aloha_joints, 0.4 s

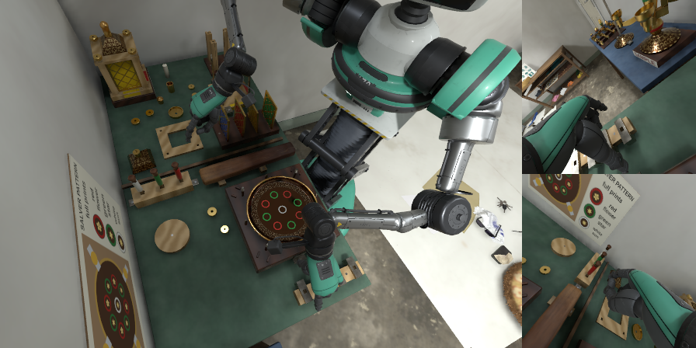R joints 121 66 -122 126 54 -72 89, 479 -247 183, 1 -1 -100, 94 -35 1, 0, tips 33 78 95, 28 110 121, 5 40 64, -10 37 58, -22 37 54. L joints 52 30 -47 89 15 -109 96, 563 244 90, 0 -2 -100, -41 -91 2, 69, tips 15 10 124, 15 -104 124, 6 -44 74, -10 -40 66, -21 -39 59. Torso joints 264. Base. Camera 755 188 805, -40 -31 -86, -71 70 8
[0.900, 0.531, -0.826, 1.554, 0.262, -1.895, 1.668, 0.72, 0.015, 0.010, 0.124, 0.015, -0.104, 0.124, 0.006, -0.044, 0.074, -0.010, -0.040, 0.066, -0.021, -0.039, 0.059, 2.114, 1.144, -2.137, 2.204, 0.939, -1.260, 1.550, 0.00, 0.033, 0.078, 0.095, 0.028, 0.110, 0.121, 0.005, 0.040, 0.064, -0.010, 0.037, 0.058, -0.022, 0.037, 0.054, 0.264, 0.000, 0.000, 0.000]

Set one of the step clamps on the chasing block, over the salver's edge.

[0.905, 0.499, -0.842, 1.482, 0.236, -1.892, 1.703, 0.71, 0.015, 0.010, 0.124, 0.015, -0.104, 0.125, 0.006, -0.044, 0.074, -0.010, -0.040, 0.065, -0.021, -0.039, 0.059, 2.159, 1.218, -2.150, 2.103, 1.001, -1.214, 1.387, 0.00, 0.033, 0.077, 0.095, 0.029, 0.110, 0.121, 0.005, 0.040, 0.063, -0.010, 0.037, 0.058, -0.022, 0.038, 0.055, 0.262, 0.000, 0.000, 0.000]
